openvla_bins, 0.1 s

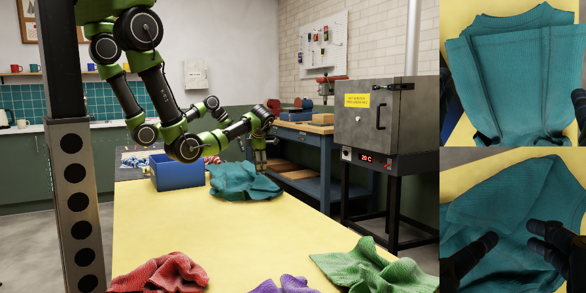R 161 95 1354, 5 98 18, 13 17 -98, 30, tips 0 -25 146, 12 23 146, -12 23 146. L 36 16 1596, 4 99 17, 100 -4 -1, 126, tips 0 75 145, 12 -74 146, -12 -74 146. Base. Camera 1227, -4 -98 -17

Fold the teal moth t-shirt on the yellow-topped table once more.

127 128 130 128 128 128 62 128 128 128 128 128 128 128 128 128 128 128 131 129 123 128 255 128 128 128 128 128 128 128 128 128 128 128 128
